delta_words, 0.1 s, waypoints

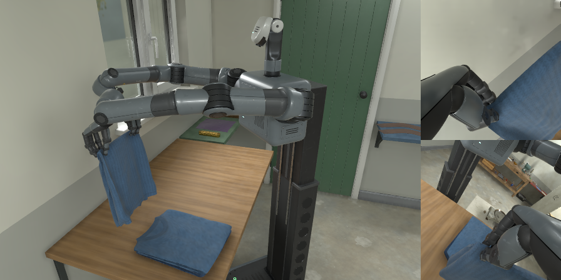R -332 458 1132, 4 100 -2, 92 -4 -40, 2, tips 18 32 125, 24 51 125, 6 50 125, -13 47 120. L -409 460 951, 3 100 -2, 92 -4 -40, 4, tips 13 -33 124, 24 -53 125, 6 -53 127, -13 -50 122. Base. Camera 895, -1 41 91, 100 3 0

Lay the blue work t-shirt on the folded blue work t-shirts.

R left 17 down 21 away 4 tipright 1 close 2t503537483i498479490m500489494r500498499 L left 17 down 20 away 4 tipright 1 close 3t508466485i498519491m500514492r501503498 B500500500
